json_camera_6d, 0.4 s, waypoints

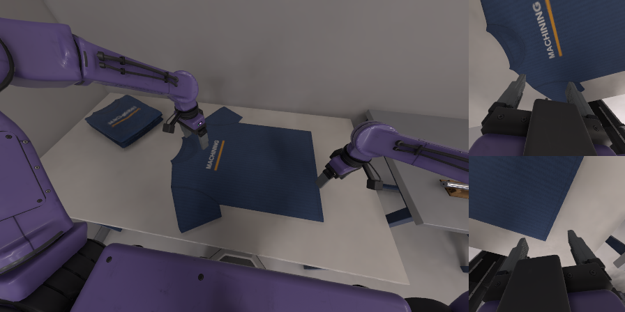R 333 79 558, 0 58 81, 93 -30 22, 82. L -144 -63 607, 0 58 81, 78 51 -37, 83. Base. Head 9 54. Camera 1462, 0 -58 -81
{"right": {"position": [0.333, 0.079, 0.558], "rotation": [-0.371, -0.754, 0.542, 0.929, -0.300, 0.218], "gripper": 0.082}, "left": {"position": [-0.144, -0.063, 0.607], "rotation": [0.631, -0.631, 0.451, 0.776, 0.514, -0.366], "gripper": 0.083}, "base": [0.000, 0.000, 0.000], "head": [0.150, 0.949]}

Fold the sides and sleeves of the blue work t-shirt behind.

{"right": {"position": [0.337, 0.097, 0.595], "rotation": [-0.640, -0.624, 0.448, 0.769, -0.518, 0.375], "gripper": 0.078}, "left": {"position": [-0.205, -0.017, 0.650], "rotation": [0.843, -0.438, 0.313, 0.538, 0.686, -0.489], "gripper": 0.080}, "base": [0.000, 0.000, 0.001], "head": [0.149, 0.948]}
